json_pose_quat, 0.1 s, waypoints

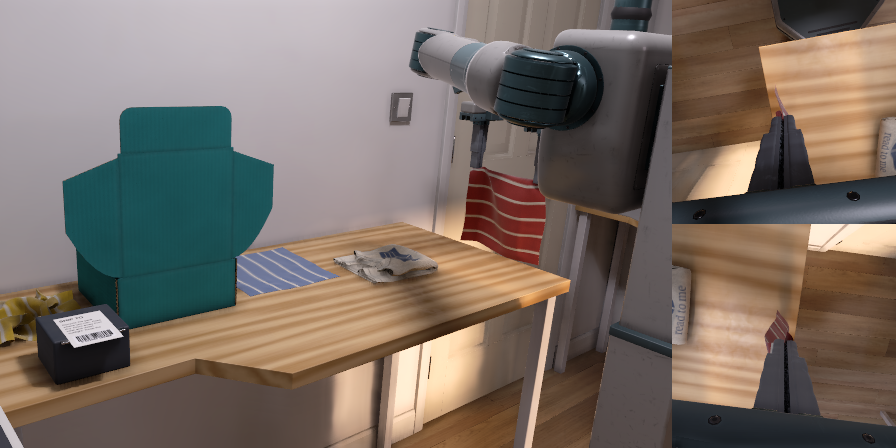R 553 -298 244, 0 0 -100, -6 -100 0, 2. L 346 -284 242, 0 0 -100, 5 100 0, 2. Base. Camera -497 1156 547, 71 -65 -27, -66 -75 6
{"right": {"position": [0.553, -0.298, 0.244], "rotation": [0.001, -1.000, 0.029, -0.001], "gripper": 0.002}, "left": {"position": [0.346, -0.284, 0.242], "rotation": [0.000, 0.026, 1.000, 0.000], "gripper": 0.002}, "base": [0.000, 0.000, 0.000]}

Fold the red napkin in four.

{"right": {"position": [0.554, -0.296, 0.244], "rotation": [0.001, -1.000, 0.029, 0.007], "gripper": 0.000}, "left": {"position": [0.346, -0.284, 0.243], "rotation": [-0.001, 0.030, 1.000, 0.002], "gripper": 0.000}}
